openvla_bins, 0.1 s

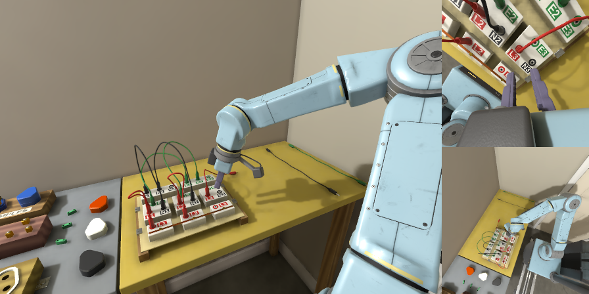R -7 101 568, -24 86 44, 20 -40 89, 23. Camera 426, -4 -91 -41

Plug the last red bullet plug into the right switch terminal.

132 126 130 127 123 115 108
